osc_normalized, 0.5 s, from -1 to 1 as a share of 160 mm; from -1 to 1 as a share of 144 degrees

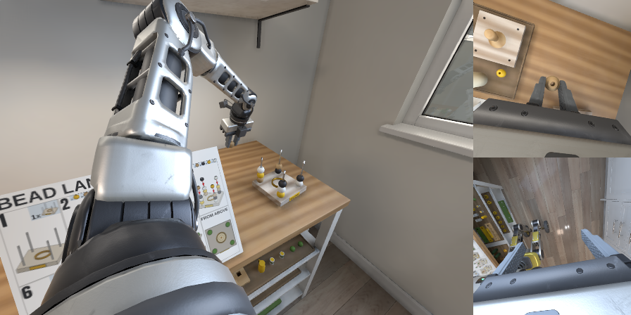R 304 -351 446, 0 0 -100, 0 -100 0, 110. L 362 647 172, -3 41 -91, 100 8 0, 26. Base. Head 62 30. Camera 82 80 466, 41 77 -50, 88 -47 0

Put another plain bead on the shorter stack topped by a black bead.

[0.000, 0.000, 0.000, 0.000, 0.000, 0.000, -1.00, 0.493, -0.506, 0.125, 0.000, 0.000, -0.222, 0.78, 0.000, 0.000, 0.000, 0.000, 0.000]
